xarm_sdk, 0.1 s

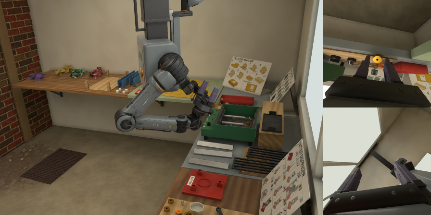R 233 -201 448, 45 2 89, -19 98 7, 94. L 517 574 32, 65 -36 -67, 50 87 2, 41. Base. Camera -254 -1574 932, 15 91 -38, 98 -18 -5
right.set_servo_cartesian([233.4, -200.5, 447.9, 4.7, 26.2, 12.9])
right.set_gripper_position(850)
left.set_servo_cartesian([517.0, 574.4, 31.6, 178.3, 48.0, 148.7])
left.set_gripper_position(370)
base.move(0.0, 0.0, 0.0)

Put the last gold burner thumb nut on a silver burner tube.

right.set_servo_cartesian([233.4, -200.6, 447.9, 4.7, 26.2, 12.9])
left.set_servo_cartesian([519.5, 573.0, 28.6, 178.3, 48.0, 148.7])
base.move(-0.1, -0.1, 0.0)
